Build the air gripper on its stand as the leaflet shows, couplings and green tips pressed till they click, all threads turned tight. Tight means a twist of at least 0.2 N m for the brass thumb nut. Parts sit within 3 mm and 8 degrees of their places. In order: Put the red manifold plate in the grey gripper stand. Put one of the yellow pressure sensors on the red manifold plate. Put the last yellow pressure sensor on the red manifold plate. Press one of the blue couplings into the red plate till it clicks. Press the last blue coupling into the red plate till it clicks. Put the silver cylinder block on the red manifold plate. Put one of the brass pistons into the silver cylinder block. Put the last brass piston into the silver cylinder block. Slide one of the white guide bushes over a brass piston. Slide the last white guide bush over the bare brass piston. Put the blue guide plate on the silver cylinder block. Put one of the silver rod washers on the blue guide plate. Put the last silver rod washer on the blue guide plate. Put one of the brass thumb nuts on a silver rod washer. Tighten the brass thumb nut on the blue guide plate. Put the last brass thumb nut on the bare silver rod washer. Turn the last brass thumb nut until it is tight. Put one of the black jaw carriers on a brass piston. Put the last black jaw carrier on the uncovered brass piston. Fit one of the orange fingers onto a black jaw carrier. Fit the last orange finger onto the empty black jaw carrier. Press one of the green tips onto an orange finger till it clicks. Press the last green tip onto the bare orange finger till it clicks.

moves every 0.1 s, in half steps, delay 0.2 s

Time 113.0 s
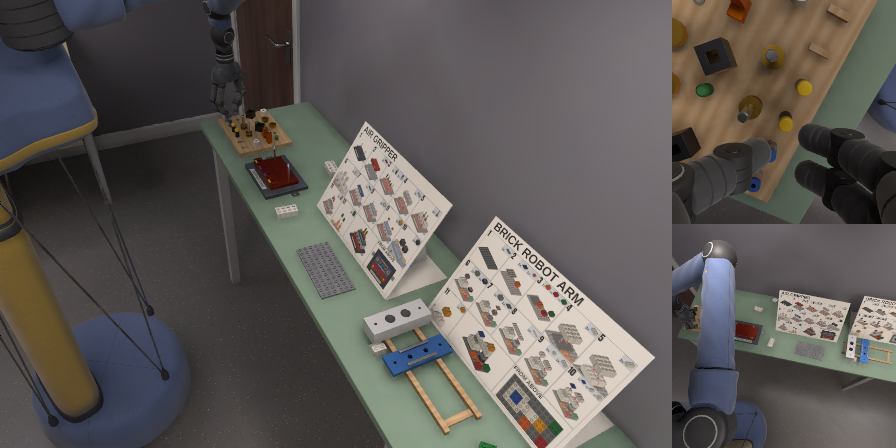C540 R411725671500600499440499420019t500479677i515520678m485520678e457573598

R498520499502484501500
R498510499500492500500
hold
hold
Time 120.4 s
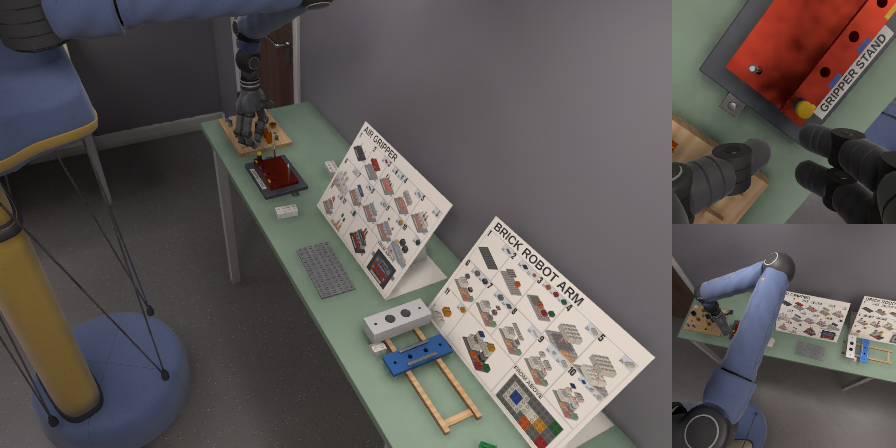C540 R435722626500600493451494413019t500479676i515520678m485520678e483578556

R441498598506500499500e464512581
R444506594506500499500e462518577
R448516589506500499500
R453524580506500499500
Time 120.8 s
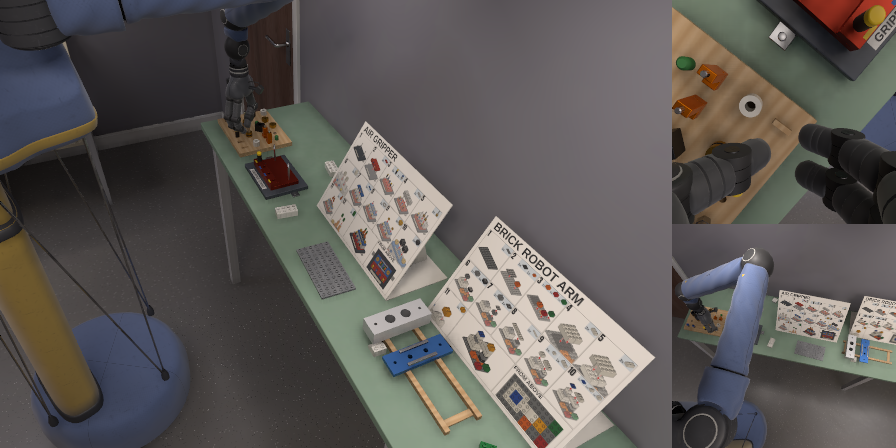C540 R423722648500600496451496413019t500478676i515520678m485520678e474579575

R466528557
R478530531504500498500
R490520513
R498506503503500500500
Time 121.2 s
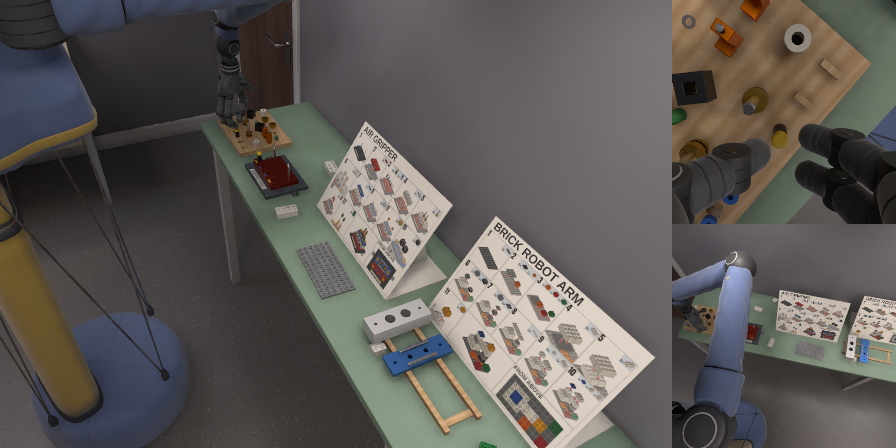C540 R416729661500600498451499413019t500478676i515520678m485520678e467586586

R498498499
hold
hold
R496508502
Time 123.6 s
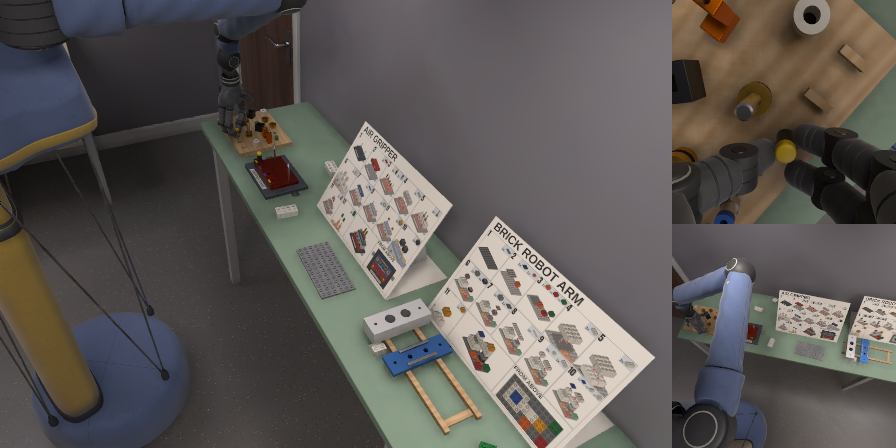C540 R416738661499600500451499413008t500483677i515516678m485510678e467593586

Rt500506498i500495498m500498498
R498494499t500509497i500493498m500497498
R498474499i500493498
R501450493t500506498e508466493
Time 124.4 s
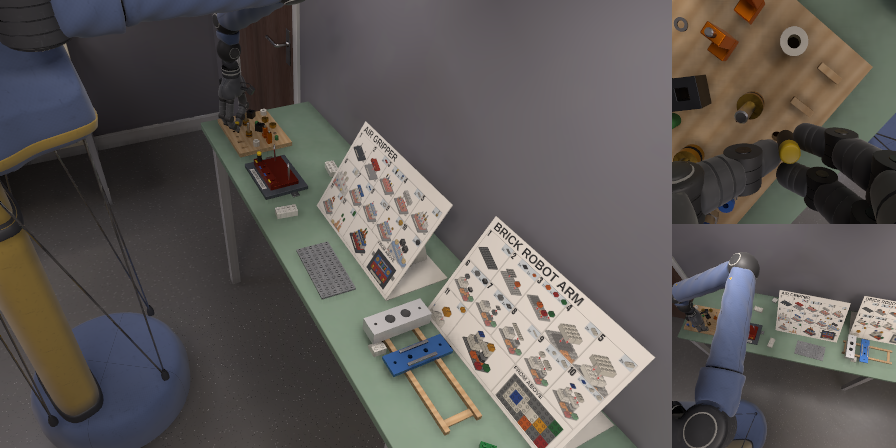C540 R420724654500600500451500413001t500487676i515516678m485505676e473582578

R555468391e546468396
R555478388496500499500e542472395
R555484388494500501500e536478396
R557488389494500501500
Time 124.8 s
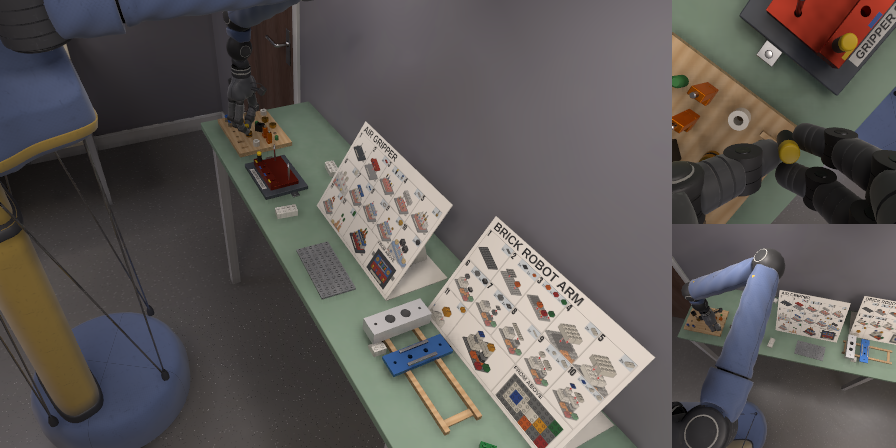C540 R432718630499600499451498413001t500487676i515516678m485504676e483575554

R556502386
R556510386496498499500
R555520391e517508394
R548532403496500499500e513516406
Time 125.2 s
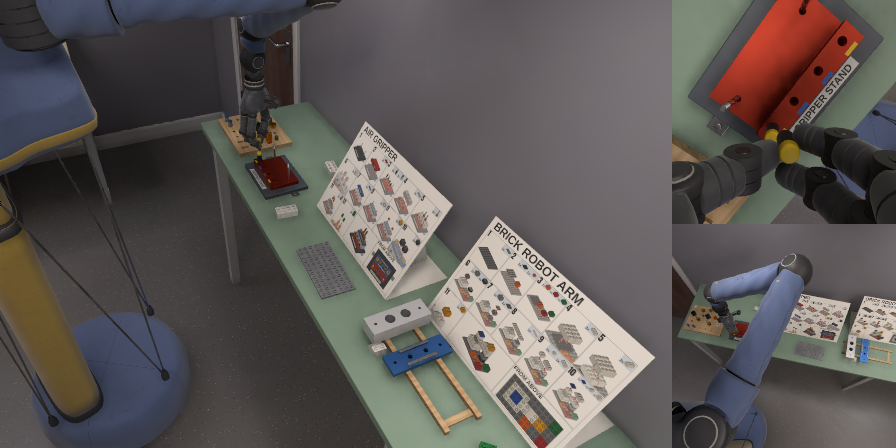C540 R445717605499600496451496413001t500487676i515516678m485504676e490573529

R533542432e509546423
R517542465497500500500e505560455
R507528485
R498508496498500499500
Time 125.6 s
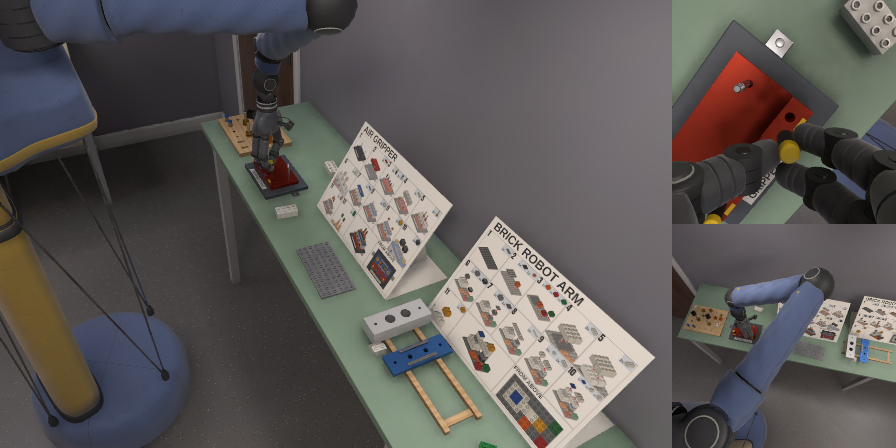C540 R453726589498600494451494413001t500487676i515516678m485504676e492581513

hold
hold
R497500500497500498500
R497504500494500498500
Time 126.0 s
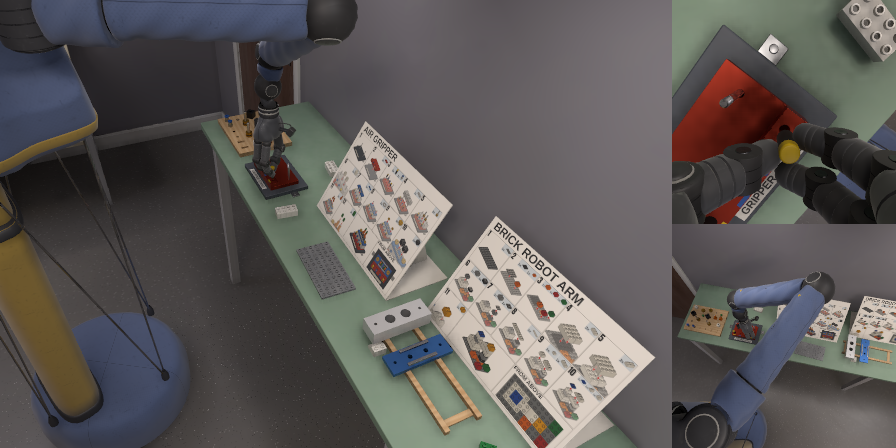C540 R453728589499600494451494413001t500487676i515516678m485504676e492582513

R499504502
R499504502
R497512500
R496520499
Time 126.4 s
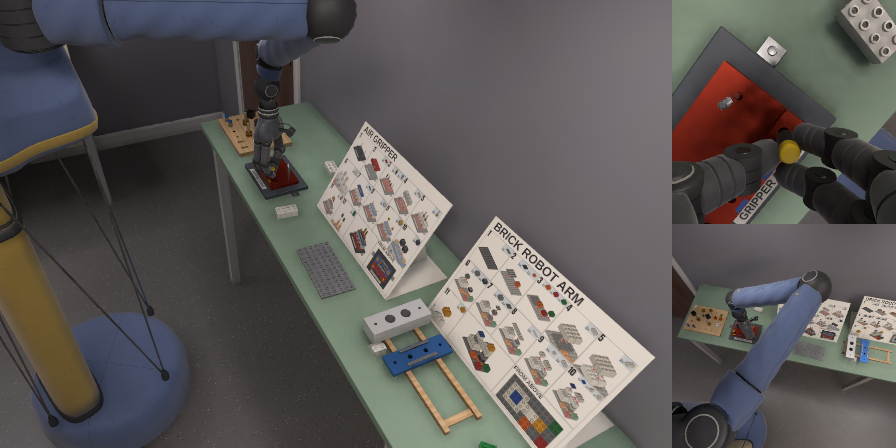C540 R454729589500600491451492413001t500487676i515516678m485504676e492583516

R496514499e500548477
hold
hold
hold
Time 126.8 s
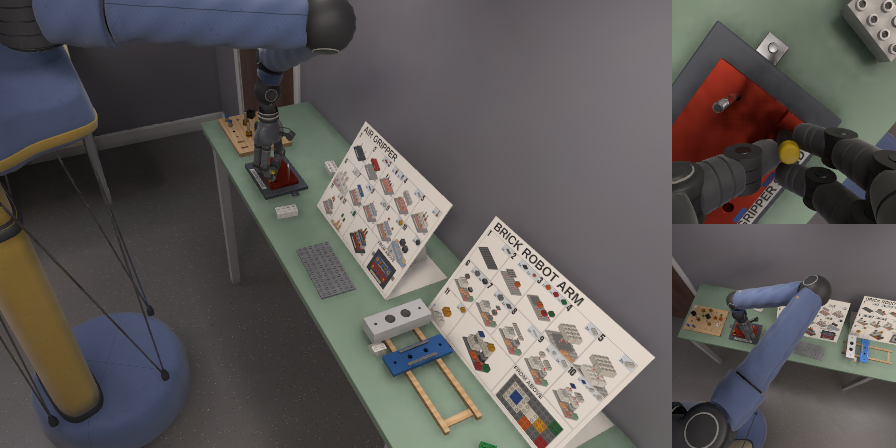C540 R453732588499600491451492413001t500487676i515515678m485504676e492589514

Rt500503499i500493498
Rt500501500i500498499
Rt500499500i500501500m500501500
Rt500498500i500502500m500503500
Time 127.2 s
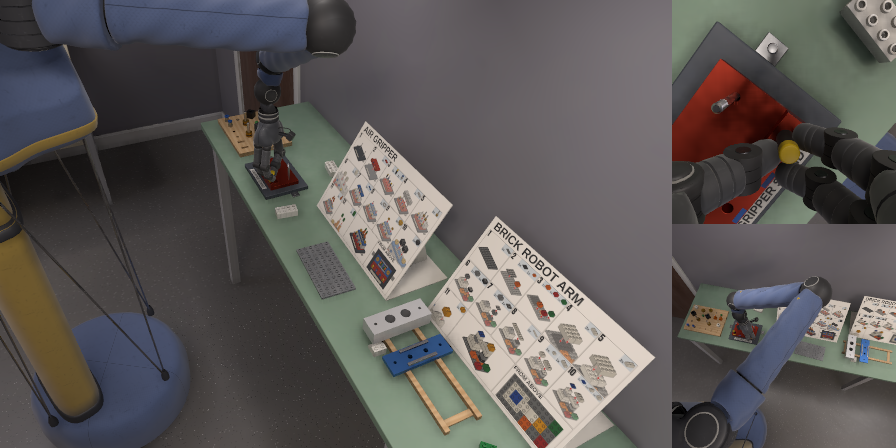C540 R453732589500600491451492413002t500486676i515516678m485504676e492589514

Rt500497500i500503500m500504500
Rt500496500i500504500m500505500
R497498500t500494500i500505500m500511501
Ri500502500m500511502
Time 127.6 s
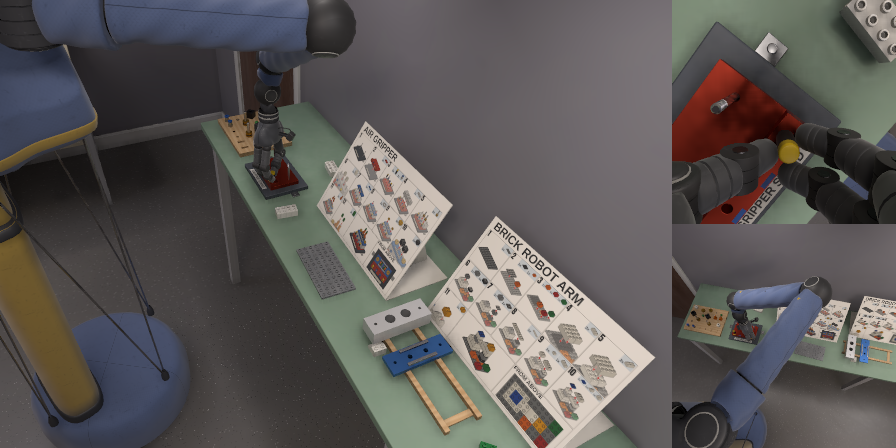C540 R453732588500600491451492413008t500483676i515519678m485508676e492589514

Rm500509502
Rm500505501
R497494500i500499500
R497476500
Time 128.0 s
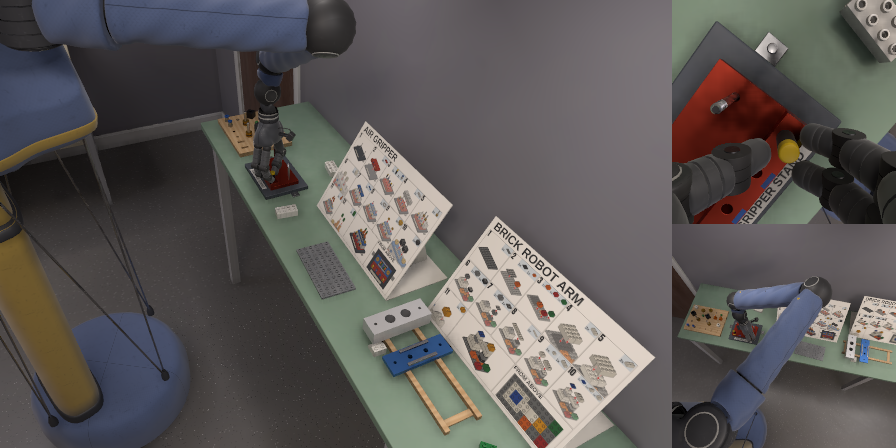C540 R453732588500600491451492413019t500478676i515521678m485518678e492589514

R496460502
R489458514
R478466534
R467474565500500500500
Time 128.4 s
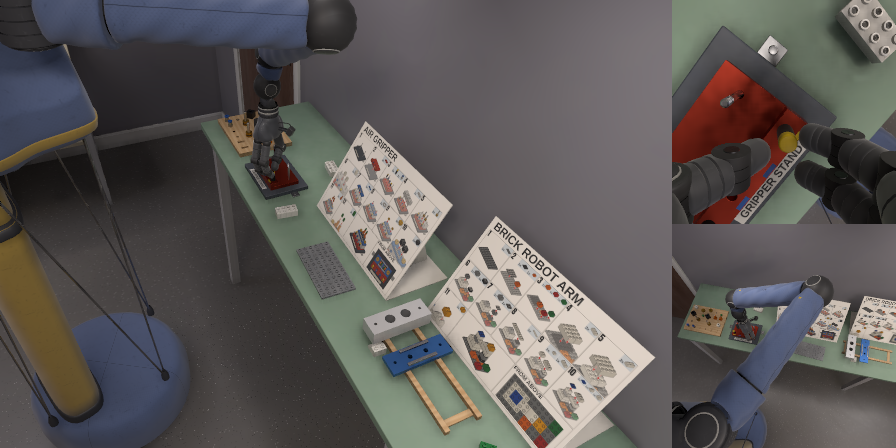C540 R453726590500600491451492413019t500478676i515520678m485519678e492586513

R452480590503500500500e491494589
R444484604
R440488608503500500500
R440492608
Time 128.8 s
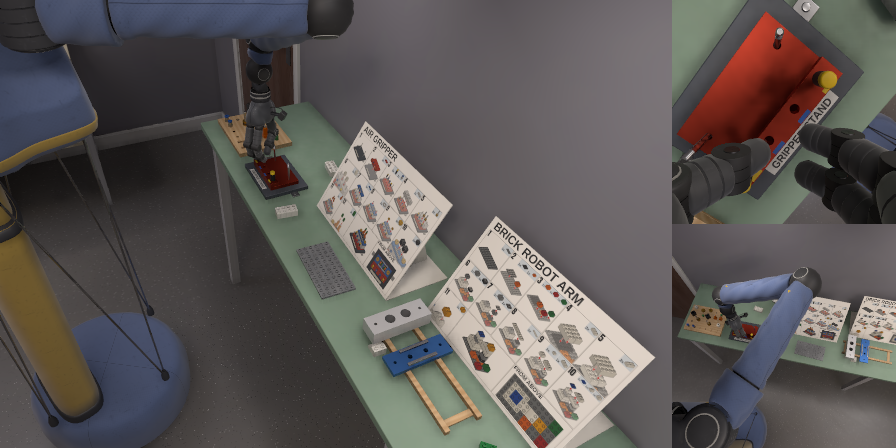C540 R444722608500600493451493413019t500478676i515520678m485519678e490584532

R438494609503500500500e469510608
R439496610506500499500e467510601
R441498611e463514596
R440504608503500500500e459518595
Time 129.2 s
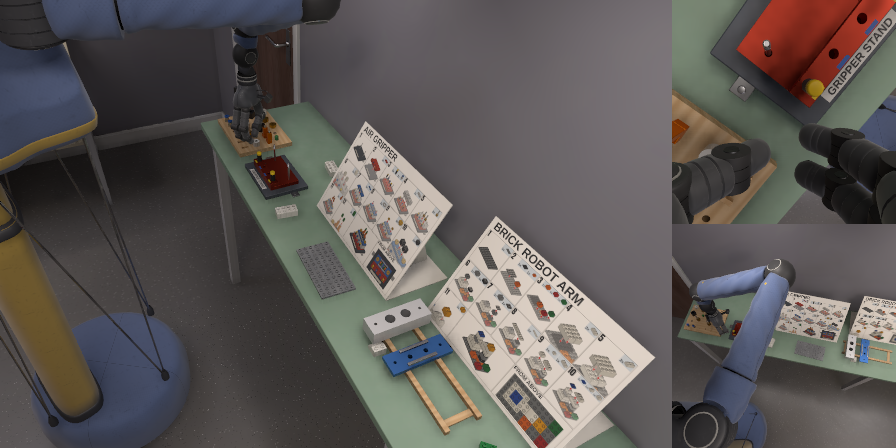C540 R431721632500600494451495413019t500478676i515520678m485519678e483586556

R443500611506500499500e453516595
R440508608e451520589
R442508607506500499500e445522589
R442516602e443528582
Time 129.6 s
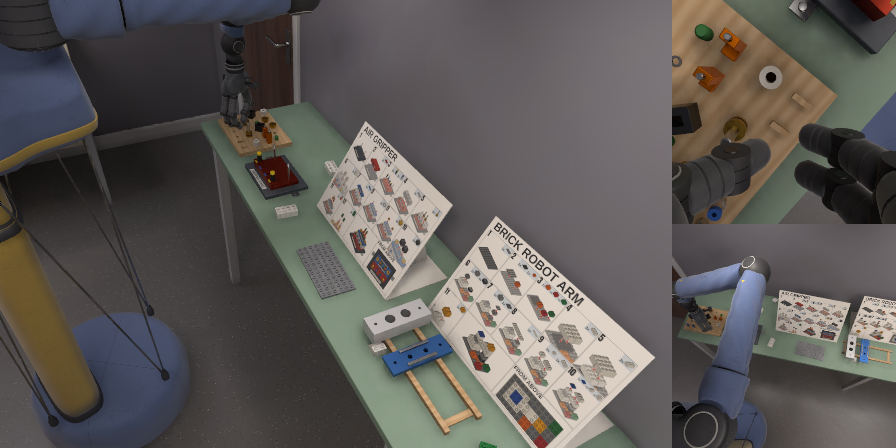C540 R419722657500600496451497413019t500478676i515520678m485519678e472590579

R447522596504500498500e441528578
R460530570504500498500e454530555
R475530544e471528531
R490516520e486514514
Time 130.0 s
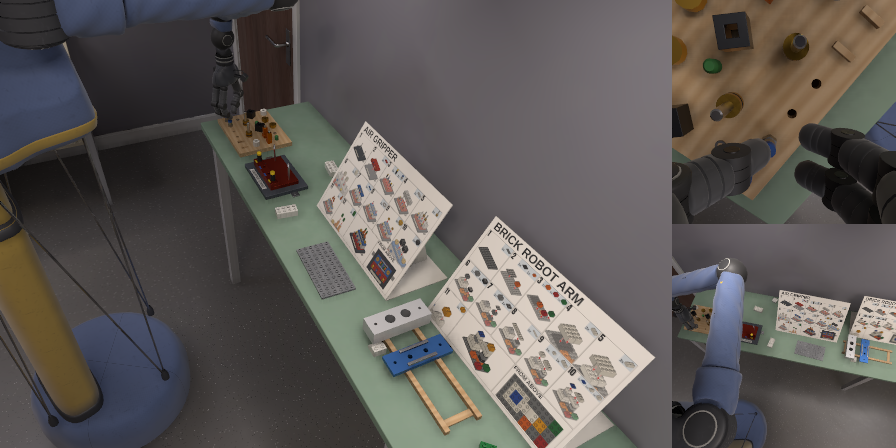C540 R408728677500600498451498413019t500478676i515520678m485519678e459595596

Re496506505
R498496499
hold
R496500499
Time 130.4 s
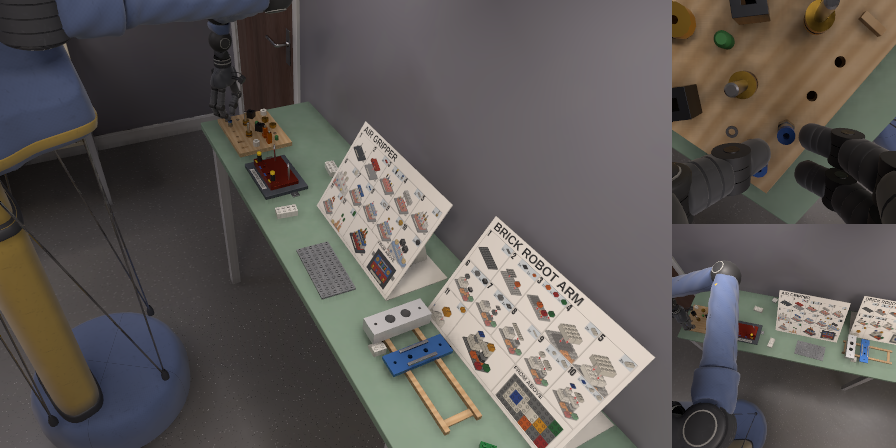C540 R407730679500600499451499413019t500478676i515520678m485519678e458597598

R494508501502500501500
R496516502
R497516500503500500500
R497512500
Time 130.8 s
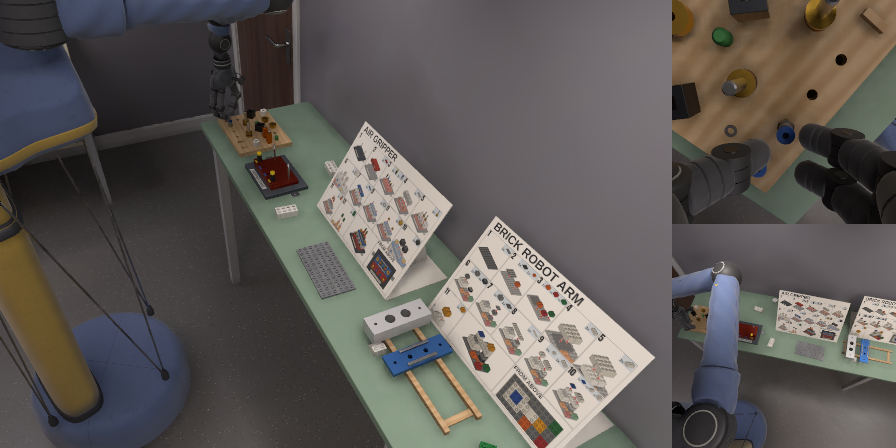C540 R407732680500600500451499413019t500478676i515520678m485519678e458598597

R498520499
R498528499
R498518499
R497504500
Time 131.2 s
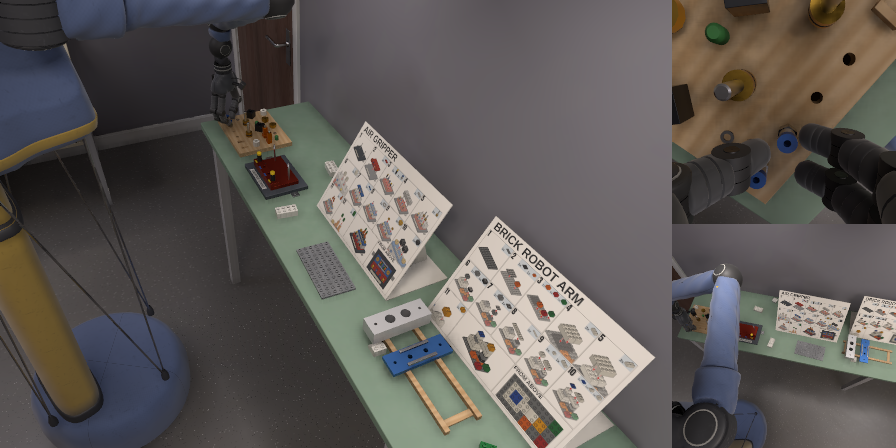C540 R407737679500600500451500413019t500478676i515520678m485519678e457602597

hold
hold
Rt500503501i500495500m500496501
Rt500504501i500494500
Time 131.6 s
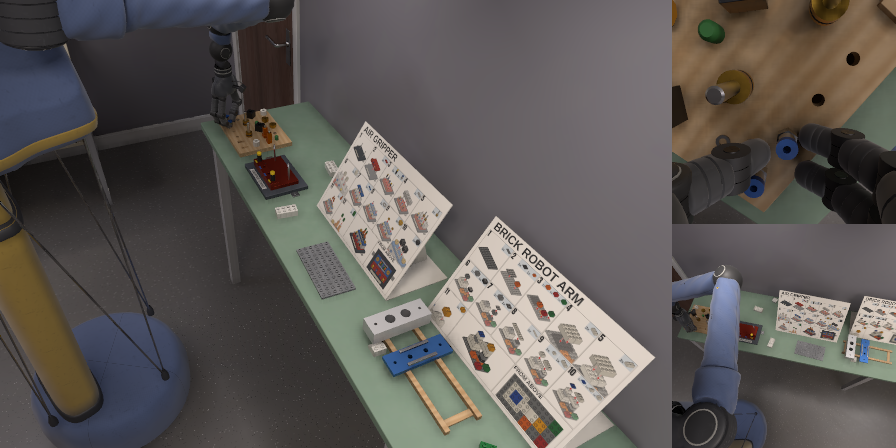C540 R407738679500600501451501413019t500478676i515520678m485519678e457602597

Rm500495500
Rt500505500i500494500m500494500
Rt500506500i500494500m500494500
Rt500506500i500499500m500494500
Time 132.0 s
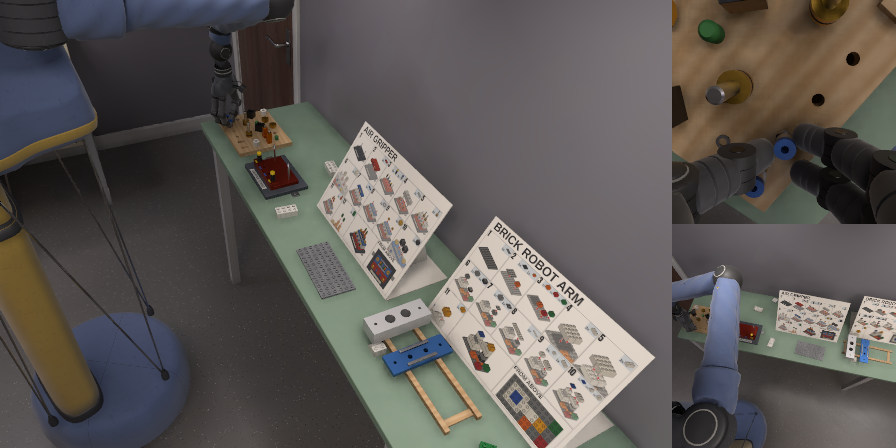C540 R407738679500600501451501413010t500482677i515515679m485515678e457602597

Rt500500499m500494499
Rt500504498i500495498m500498499
Rt500506497i500491497m500497498
Rt500509497i500490497m500497498
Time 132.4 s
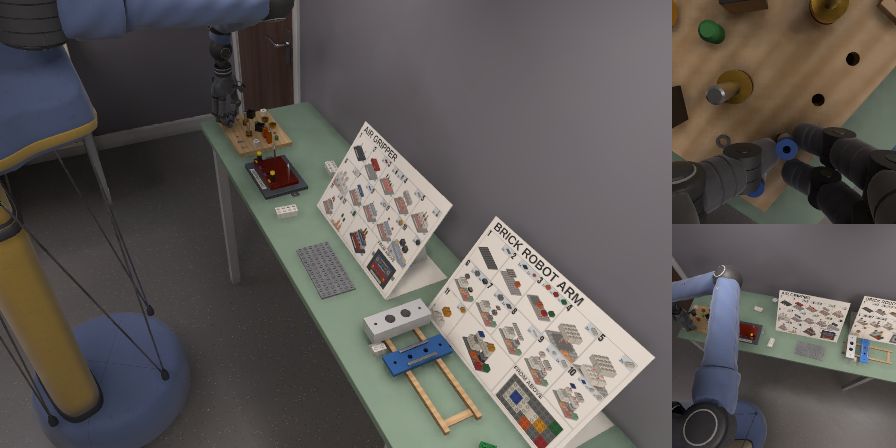C540 R407738679500600501451501413005t500484677i515515679m485508678e457602597

R497496500i500490496
R498480499m500498499
R501464493500498500500i500489496
R511458473498486499500
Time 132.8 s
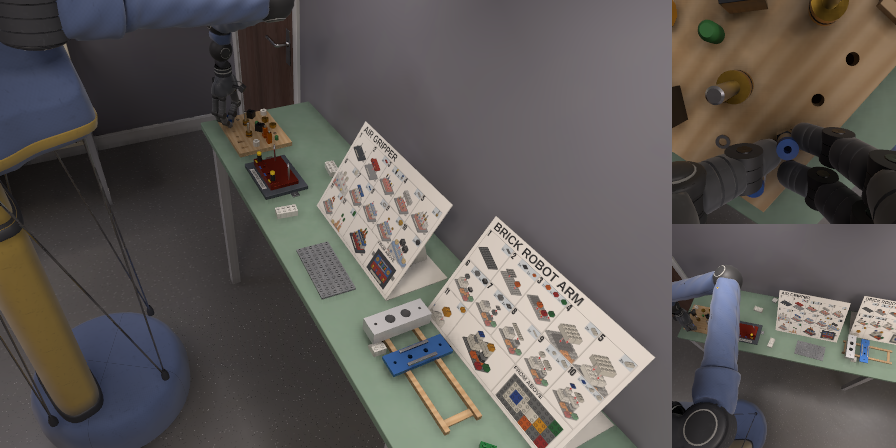C540 R407736679500600501451501413001t500487676i515515679m485506676e457601597

R522458449498472499500
R537456424498458499500
R543456407497450498500e549442437
R546460399497446498500e549438431
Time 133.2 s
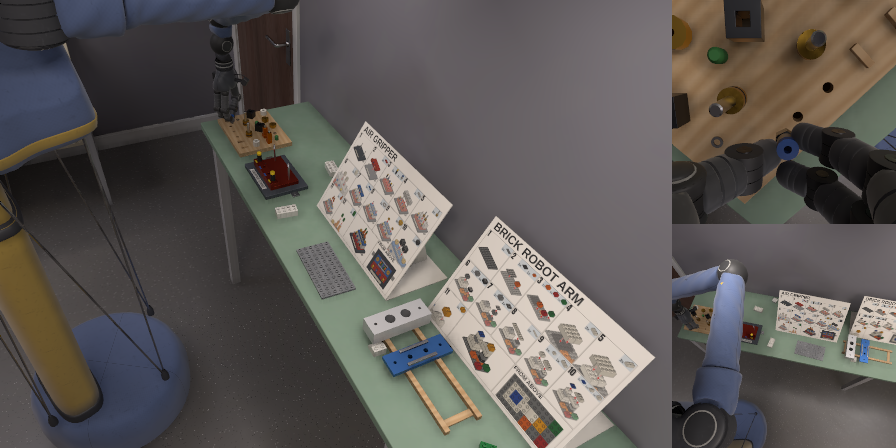C540 R412728669501600500469501405000t500487676i515514679m485505676e465592589

R548464397497444498500
R548470397495444496500
R549474396494444498500
R548480397494446498500
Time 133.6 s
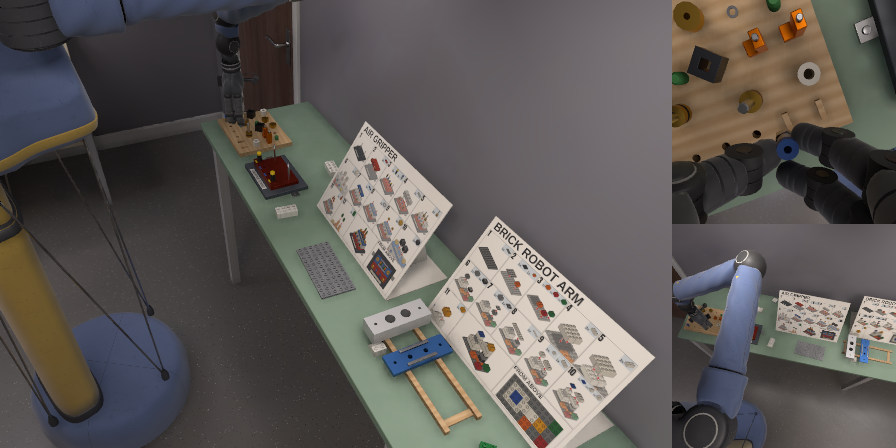C540 R423720646504600500511500401000t500487676i515514679m485505676e476579572

R550484394494444498500e534464415
R550492394494444498500e531470412
R550502397494444498500
R545522401494446498500e531524402
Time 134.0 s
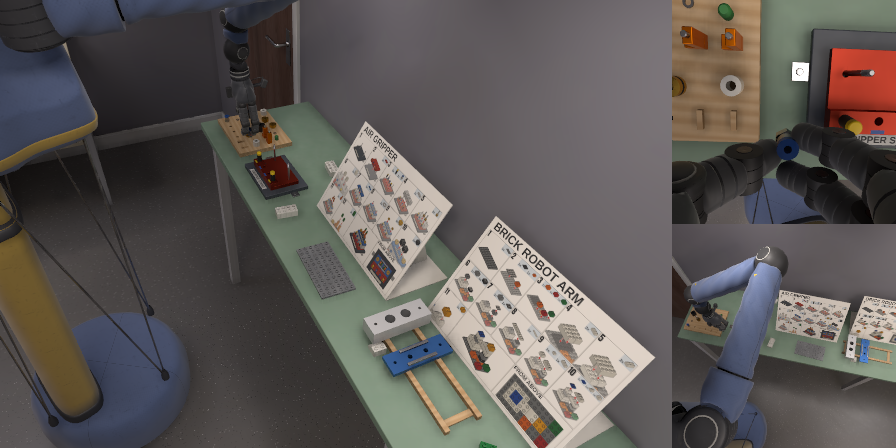C540 R435717623505600499551496414000t500487676i515514679m485505676e484571552

R538538416494450498500e528550410
R526548444494460498500e517560440
R510544477496474499500e508558471
R499526494498486499500e506542487
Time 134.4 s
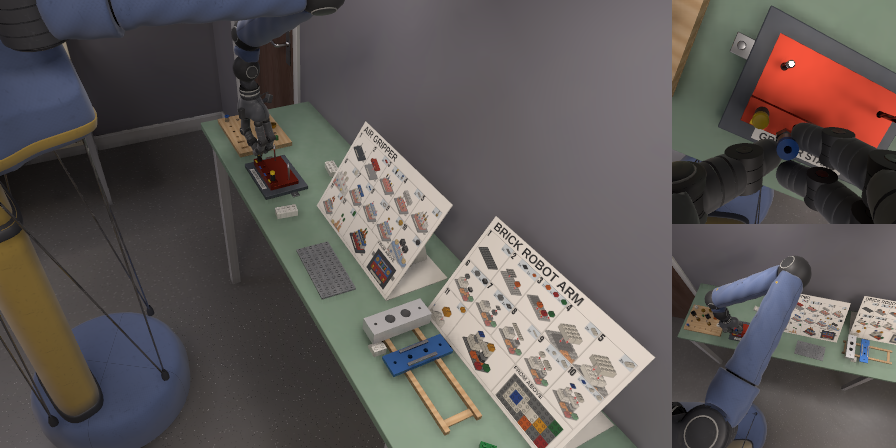C540 R443725605507600498579493439000t500487676i515514679m485505676e489579535

Re503514490
hold
hold
R500500497
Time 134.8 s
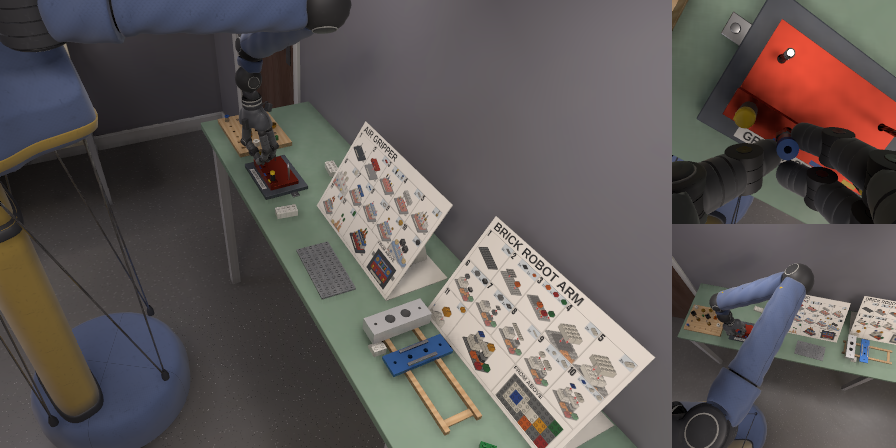C540 R444728604507600497582492444000t500487676i515514679m485505676e489584533

R502504497
R501504498
R498504499
R496508499
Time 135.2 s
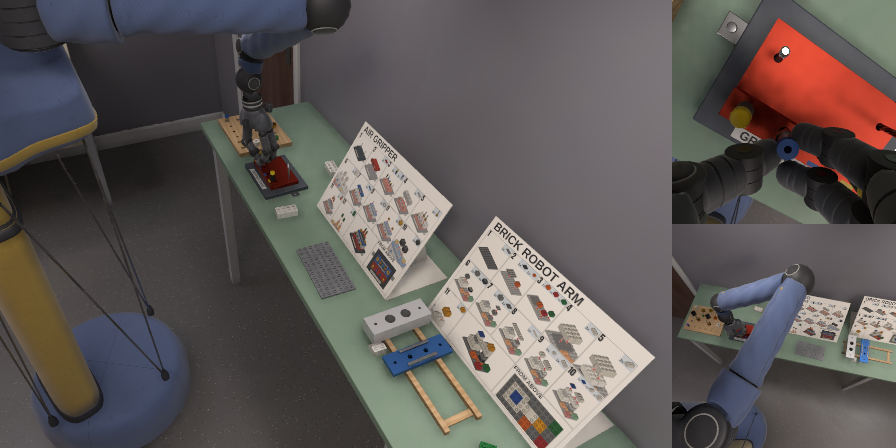C540 R445729604507600498582492444000t500487676i515514679m485505676e490584532

R496510499
R497506500
hold
hold
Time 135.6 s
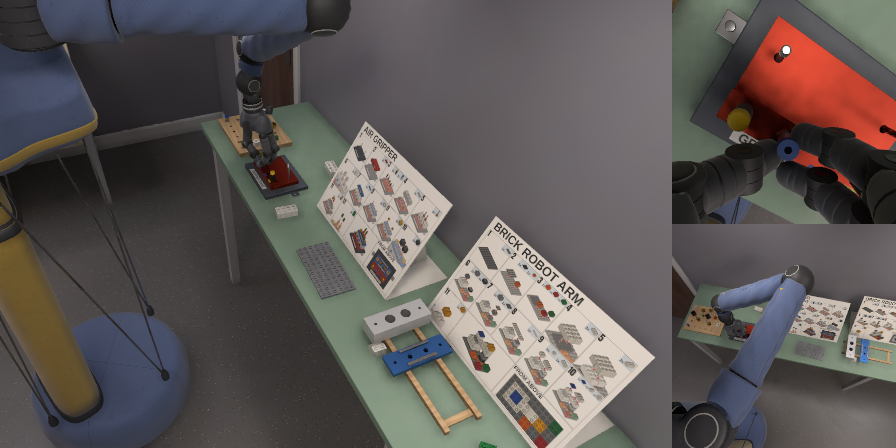C540 R444731604508600498582492444000t500487676i515515679m485505676e489585533

R497508498t500507497i500487495m500498499
R497514498t500512495i500483493m500494498
R498518499t500514494i500481492m500493497
R498520499m500494497
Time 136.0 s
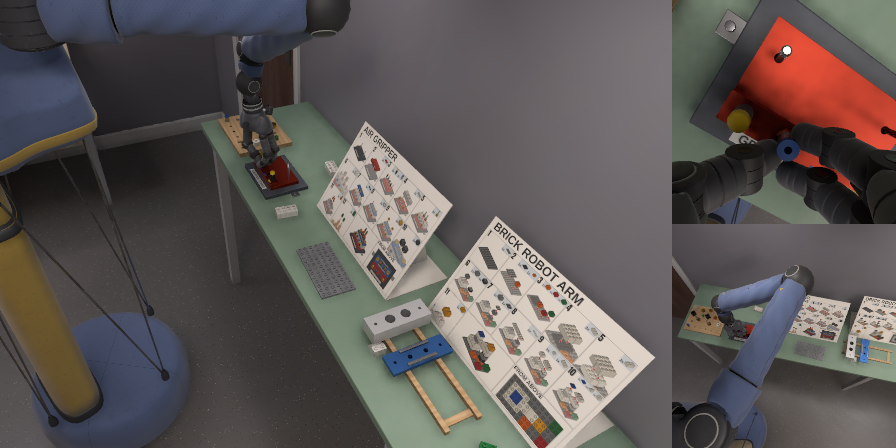C540 R444732604508600498582492444000t500488676i515514679m485504675e489586533

Rt500515493i500483494
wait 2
R498504499t500507497i500491497m500498499
R498498499t500499500i500499500m500500501
R497496498t500498500i500501500m500502500
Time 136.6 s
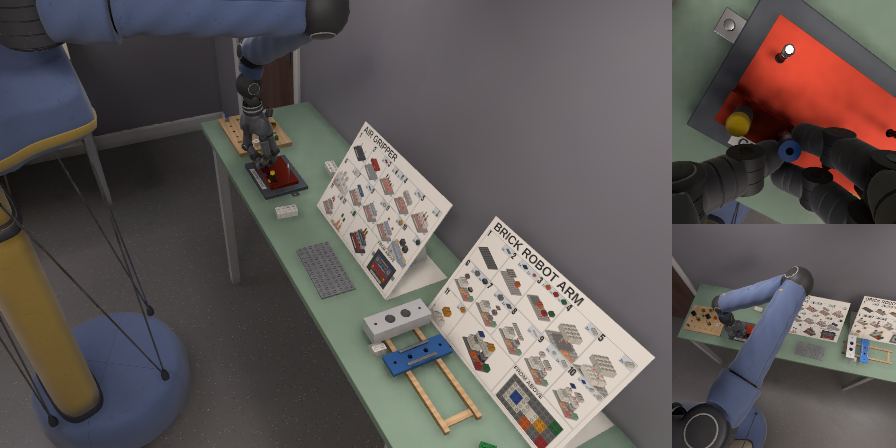C540 R444733604508600498582492444000t500489675i515515679m485501674e489587533

R497494498t500498500i500503500m500503500
R498476499t500497500i500504500m500504500
R495452503500502500500t500493500i500506499m500512501
R483438525500508500500t500492500m500513502
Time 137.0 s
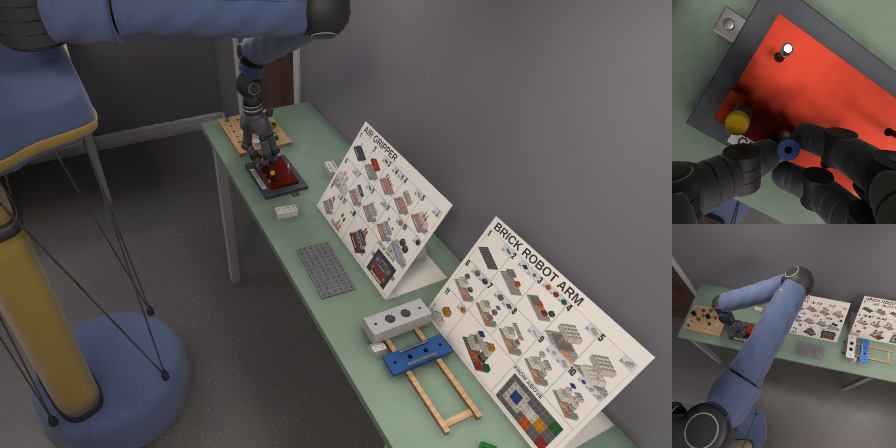C540 R444732604507600498582492444002t500485676i515517679m485503674e490586532

R469438552502518501500t500494501i500501500m500512503
R457454583502530501500t500498501i500499500m500508503
R447474603502540501500m500505502e475500597
R441488611503546502500e470510606
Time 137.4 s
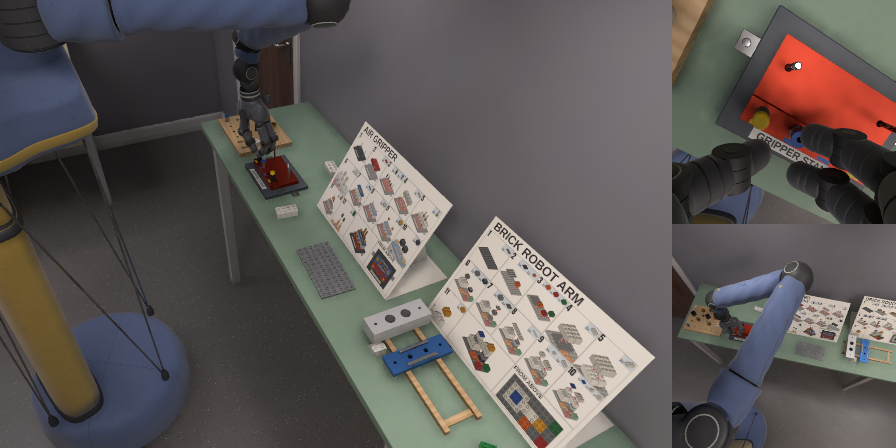C540 R441720612507600498576494435019t500478676i515522678m485516677e488580541

R441494614503548502500e465520600
R441500611503546502500m500501500e462526597
R441506611504546501500
R441510611504546501500
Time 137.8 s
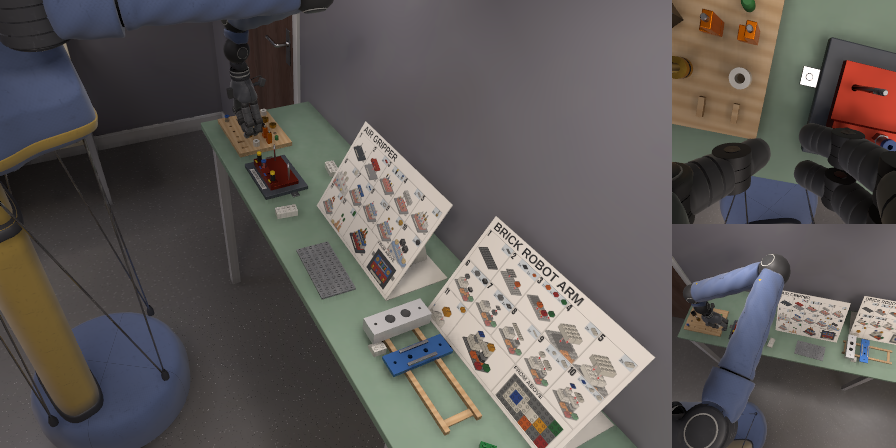C540 R429718636504600497550496413019t500478677i515520678m485519678e480583564

R441512611504546501500
R442516610504546501500
R441520611503546502500
R446524605503546502500
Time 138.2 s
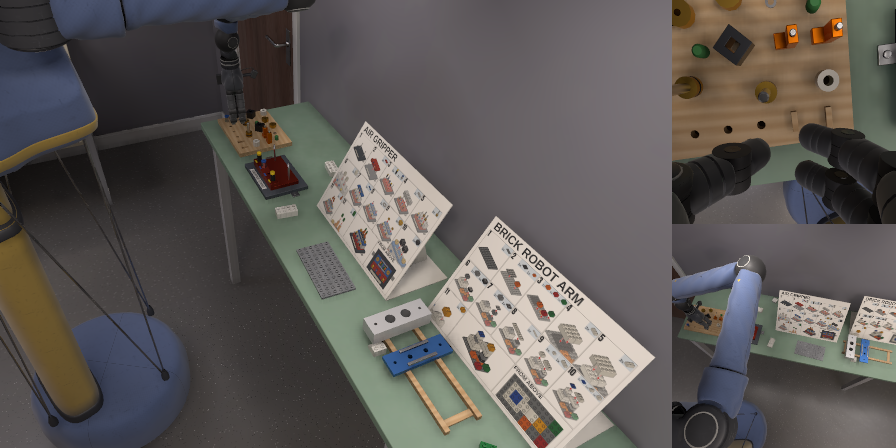C540 R416721661503600498516498401020t500478677i515520678m485520678e468592585

R448526599504544501500
R459528575503534500500e447536555
R473528547503524500500
R487516523
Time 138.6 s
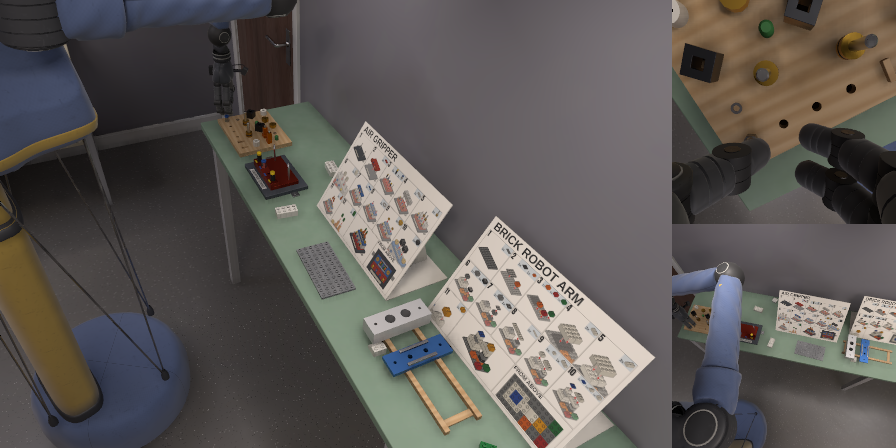C540 R405727683500600498483498402020t500478677i515520678m485520678e454601600

hold
hold
hold
hold
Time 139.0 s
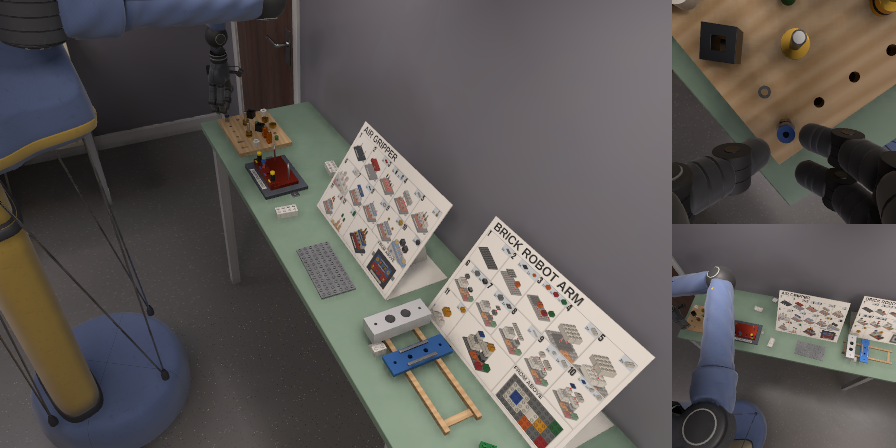C540 R402730688500600499475499403020t500478677i515520678m485520678e452603602

hold
R497500500
hold
hold
